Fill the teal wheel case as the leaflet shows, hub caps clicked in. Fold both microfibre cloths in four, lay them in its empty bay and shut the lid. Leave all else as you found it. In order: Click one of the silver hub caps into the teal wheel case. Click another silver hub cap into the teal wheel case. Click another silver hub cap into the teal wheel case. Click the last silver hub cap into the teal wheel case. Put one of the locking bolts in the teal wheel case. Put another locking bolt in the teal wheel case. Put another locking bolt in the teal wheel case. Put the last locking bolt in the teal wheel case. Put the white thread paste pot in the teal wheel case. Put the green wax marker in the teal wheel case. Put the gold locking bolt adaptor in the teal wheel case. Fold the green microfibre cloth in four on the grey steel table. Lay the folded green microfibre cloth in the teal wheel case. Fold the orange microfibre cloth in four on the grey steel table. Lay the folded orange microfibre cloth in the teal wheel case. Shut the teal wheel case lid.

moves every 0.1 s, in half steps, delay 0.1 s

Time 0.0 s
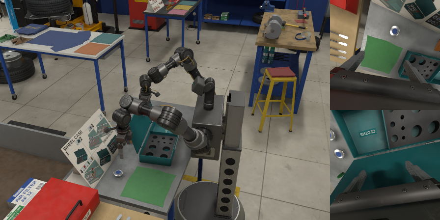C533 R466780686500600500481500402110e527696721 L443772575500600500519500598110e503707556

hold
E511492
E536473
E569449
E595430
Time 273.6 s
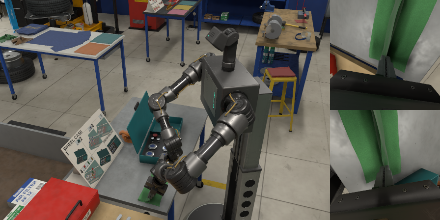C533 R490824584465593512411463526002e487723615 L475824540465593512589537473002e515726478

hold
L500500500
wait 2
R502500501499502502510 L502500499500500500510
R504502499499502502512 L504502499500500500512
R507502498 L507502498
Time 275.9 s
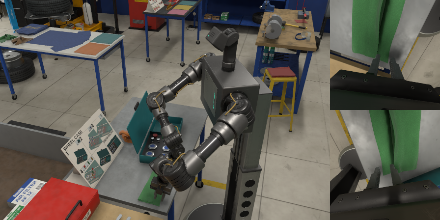C533 R503822580484599506406483529028e485723618 L488822536484599505594517471028e512723479

R507456498494500484504 L509456498493500481504
R500448500494500484500 L499448502494500482500e466456520
R495446503495500486500 L493444502496500484506
R489450503497500489500 L489448503495500488500
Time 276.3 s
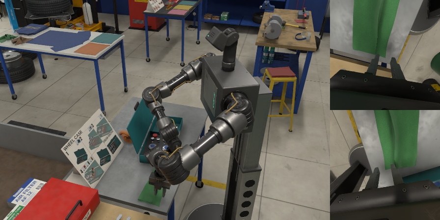C533 R504813579495600501405495529032e480718623 L489813535495600502595505471034e507717482

R489460503498500491500 L489460503
R493478502 L493478502
hold
R500500500
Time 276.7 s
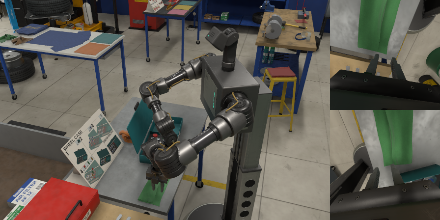C533 R502806580500600500404500529032e476712628 L487806536499600500596501471034e503710484

L500500500
hold
hold
hold
R491506504 L493506504501500498497
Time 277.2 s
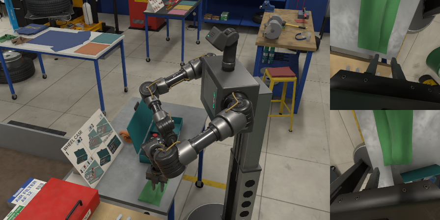C533 R502806580500600500404500529032e476712628 L487806536499600500596501471034e503710484

R482516506500502500493 L483516508501500498491
R471526509 L472526513
R464532509500500500487 L467532516500500500494
R461534512500500500500 L464534517500502500500
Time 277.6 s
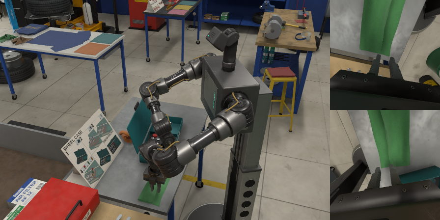C533 R498810581500600500405500530019e475714630 L483810538500600500596500471019e502712487

R462534511498502499494 L463534515500502500494
R462532511 L463532515
R464532511499502502497 L467534516500500500497
R469534508 L469534515
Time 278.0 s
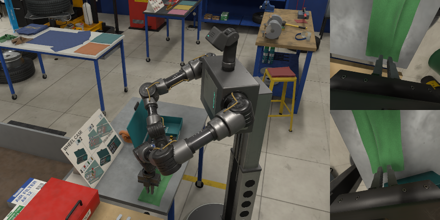C533 R490817583500600500405500531010e475717633 L475817541501600500595499470010e500716494

R476536506 L477534510
R485530502 L486530505
R493522502 L496522501499502502500
R500512500 L500512500
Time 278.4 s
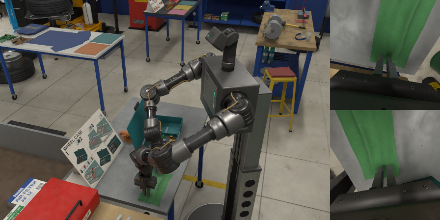C533 R485824584500600500405500531010e476720634 L471824543501600500595499470010e499721500

hold
hold
hold
hold
L500500500
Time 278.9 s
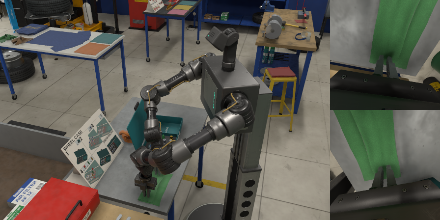C533 R485825585499600500405499531010e477722634 L471825543500600500595500469010e499722501

R500500500 L500502500
R500502500 L499504502
R500504500 L499504502
R501504498 L500504500
R500504500
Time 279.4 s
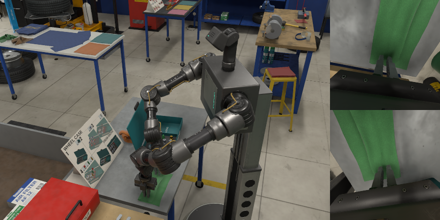C533 R485825584499600500405499531010e477722634 L471826543500600500595500469010e499722501

R500504500 L500504500
R500506500501500498500 L500504500
L502504501
R502504501 L500504500
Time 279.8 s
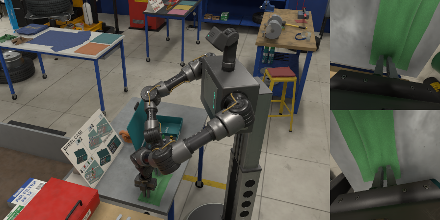C533 R485826584500600500405500531010e477722634 L471827543500600500595500469010e499723502

R502504501 L500504500
R500504500 L500504500
R500504500 L500504500
R500504500 L500504500
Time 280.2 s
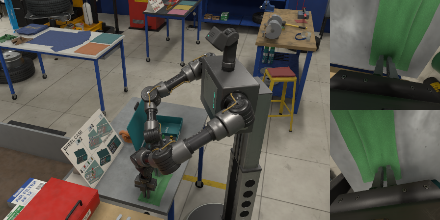C533 R485827584500600500405500531010e477723634 L471827543500600500595500469010e499723502

R500504500 L500504500
R500504500 L500504500
R500504500 L502504501502498501500
R500504500 L501504502
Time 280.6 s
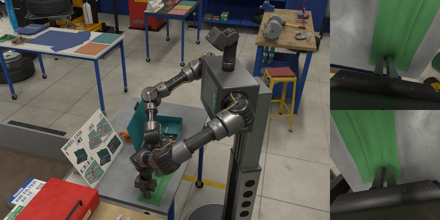C533 R485828584500600500405500531010e478724634 L471828543500600500595500469010e499724502

R500504500 L500504500
R500500500 L500500500
hold
L500500500
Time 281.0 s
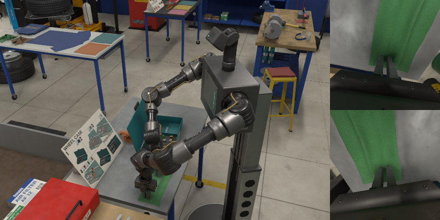C533 R485829584500600500405500531010e478724634 L471829543500600501595500470010e500724502

hold
hold
hold
R506498500 L504500499
R511498499 L509500498
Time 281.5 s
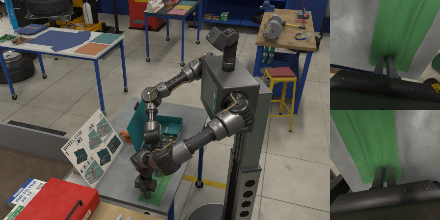C533 R485828584500600500405500531010e478724634 L471828543500600501595500470010e500724502

R514500495 L514500495
R514500495 L514500495
R514500495 L514500495
R514500495 L514500495
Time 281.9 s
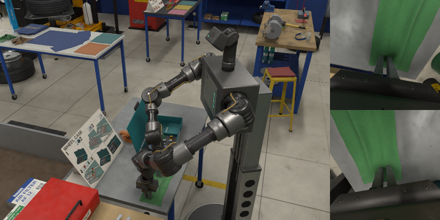C533 R487828584500600500405500531010e478724633 L473828542500600501595500470010e500724500

R514500495 L512500495
R514500495 L513500497
R514500495 L513500497
R512500495 L513500497
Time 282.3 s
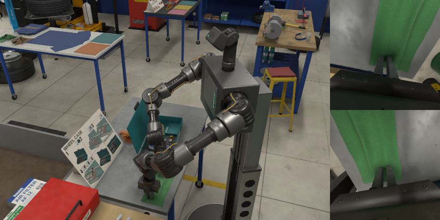C533 R490828583500600500405500531010e479725632 L476828541500600501595500470010e501724498

R507500498 L507500496
hold
hold
hold
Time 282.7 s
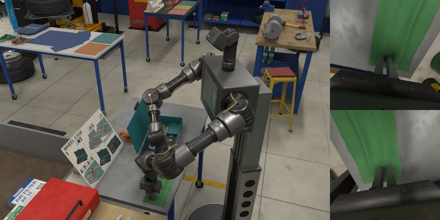C533 R492828582500600500405500531010e479725631 L478828541500600501595500470010e502724496

R499494502 L499494502500502500500
R499488502500500500506 L498486501498504499506
R495480503500502500500 L494480500
R491480504498502499514 L491480502500504500513
R483484508 L486486505
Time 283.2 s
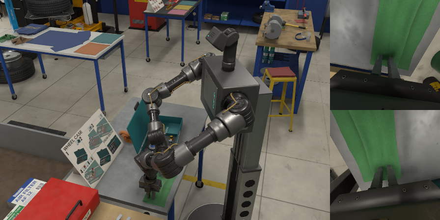C533 R491826582500600500405500531016e478724632 L477826541500600500595500468016e501723497

R480494511500500500504 L482492506499500502504
R482504512 L482502506
R485512508 L486510505500500500500
R493514504 L493514502
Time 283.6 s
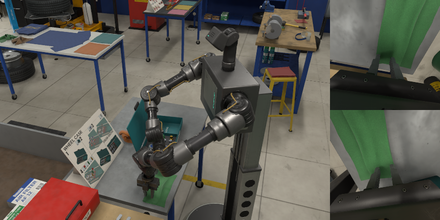C533 R488825584500600500405500532028e477722635 L474824542500600500595500467028e500722498

R498512501 L498512501
hold
hold
hold
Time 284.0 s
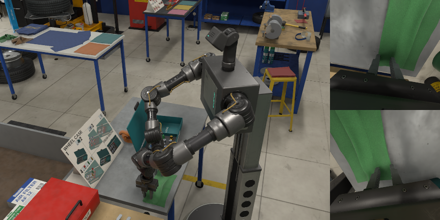C533 R487827585500600500405500532028e477723635 L473827542500600500594500467028e500723500

R500502500 L500502500
R500504500 L500504500
R500506500 L500506500
R500506500 L500508500
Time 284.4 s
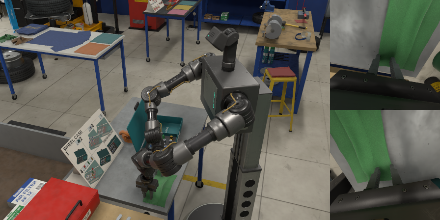C533 R487827585500600500405500532028e477724635 L473827542500600500594500467028e500723500

R500508500 L500508500
R500508500 L502508501
R500508500 L502506501
R502506501 L500506500
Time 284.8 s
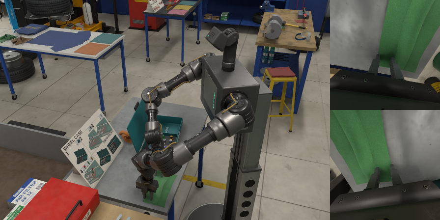C533 R487829585500600500405500532028e478725635 L473829542500600500594500467028e500724500

R500500500 L500500500
R500500500
hold
hold
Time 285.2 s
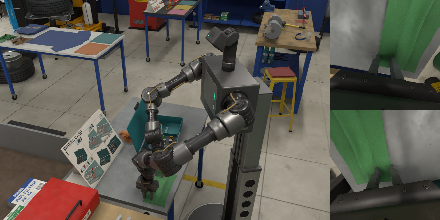C533 R487829585500600500405500532028e478725634 L473829542500600500594500467028e500724500

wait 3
R500502500 L500502500
R500504500 L500504500
hold
R500504500500500500495 L500506500500500500495
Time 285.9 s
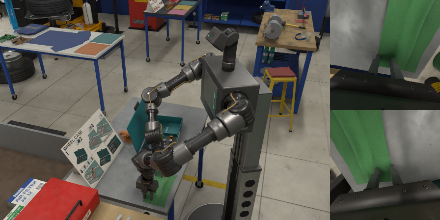C533 R487829585500600500405500532028e478725634 L473829542500600500594500467028e500724500

hold
R500506500
hold
hold
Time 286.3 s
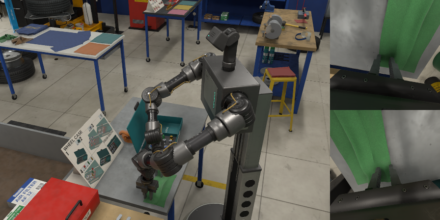C533 R487829585500600500405500532023e478725634 L473829542500600500594500467023e500724501

R500504500
R500504500500500500495 L498504499500500500495
hold
L499506498
hold
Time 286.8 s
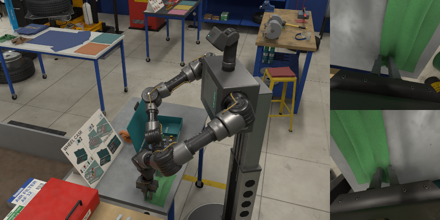C533 R487829585500600499405500532019e478725634 L473829542500600499594500467019e500724501

R499506502500500500495 L501504498500500500495
hold
L498506499
hold
